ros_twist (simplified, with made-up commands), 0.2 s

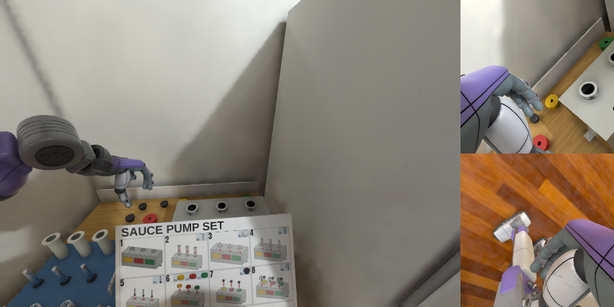R -28 -214 491, 75 43 -50, -60 12 -79, 30, tips 15 25 124, 21 69 125, 4 69 126, -12 70 122. L 449 333 1063, 0 0 -100, -100 1 0, 55, tips 15 -12 124, 24 -82 125, 6 -82 125, -10 -40 66. Base. Camera 173 18 1355, 88 17 -45, 20 -98 0

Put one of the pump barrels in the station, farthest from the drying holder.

right_twist: {linear: {x: 0.000, y: 0.000, z: 0.000}, angular: {x: 0.00, y: 0.00, z: 0.00}}
right_gripper: {position: 0.030}
right_thumb: {thumb_x: 0.000, thumb_y: 0.000, thumb_z: 0.000}
right_index: {index_x: 0.000, index_y: 0.000, index_z: 0.000}
right_middle: {middle_x: 0.000, middle_y: 0.000, middle_z: 0.000}
right_ring: {ring_x: 0.000, ring_y: 0.000, ring_z: 0.000}
left_twist: {linear: {x: -0.024, y: 0.124, z: -0.046}, angular: {x: 0.00, y: 0.00, z: -0.33}}
left_gripper: {position: 0.056}
left_thumb: {thumb_x: 0.000, thumb_y: 0.000, thumb_z: 0.000}
left_index: {index_x: 0.000, index_y: 0.000, index_z: 0.000}
left_middle: {middle_x: 0.000, middle_y: 0.000, middle_z: 0.000}
left_ring: {ring_x: 0.000, ring_y: 0.000, ring_z: 0.000}
cmd_vel: {linear: {x: 0.000, y: 0.000}, angular: {z: 0.00}}
